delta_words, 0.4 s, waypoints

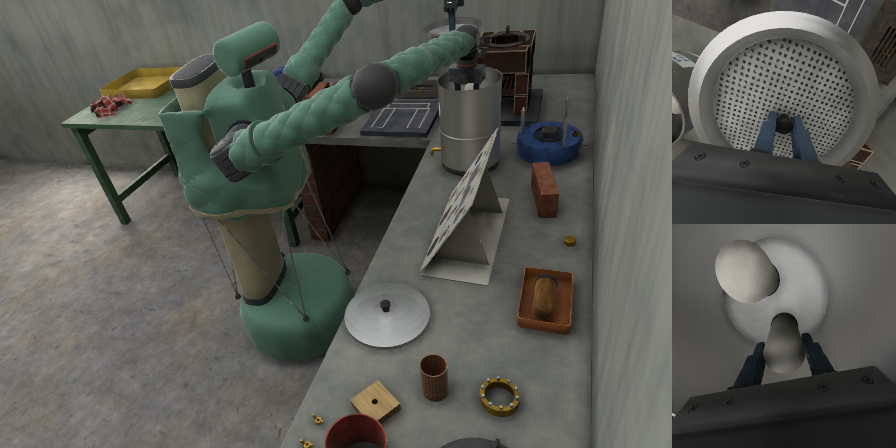R 328 734 1614, 0 100 1, 85 0 -52, 49. L 347 589 1963, 0 100 0, 27 0 96, 21. Camera 1002, -10 58 80, 99 17 0

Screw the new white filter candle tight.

R left 3 near 2 cw 54 tipleft 1 close 10 L up 1 near 1 tipaway 0 close 21
